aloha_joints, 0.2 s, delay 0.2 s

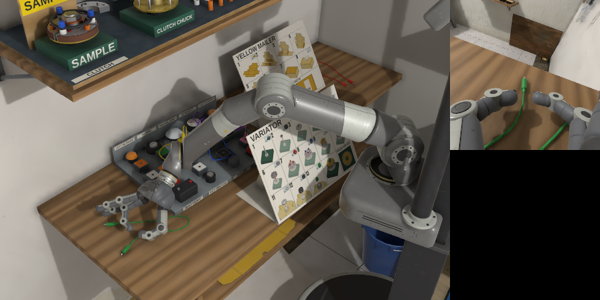R joints -31 61 -14 81 79 70 -74, 673 469 898, 8 87 -49, 98 1 18, 22, tips 0 -24 158, 30 125 157, 0 22 160, -30 125 157. Torso joints 769. Base. Camera -122 1311 2116, 39 -68 -63, -87 -49 -1
[-0.535, 1.067, -0.252, 1.407, 1.382, 1.221, -1.291, 0.15, 0.000, -0.024, 0.158, 0.030, 0.125, 0.157, 0.000, 0.022, 0.160, -0.030, 0.125, 0.157, 0.769, 0.000, 0.000, 0.000]

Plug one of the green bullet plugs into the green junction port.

[-0.566, 1.152, -0.238, 1.291, 1.407, 1.168, -1.235, 0.15, 0.000, -0.024, 0.158, 0.030, 0.125, 0.157, 0.000, 0.022, 0.160, -0.030, 0.125, 0.156, 0.769, 0.000, 0.000, 0.000]
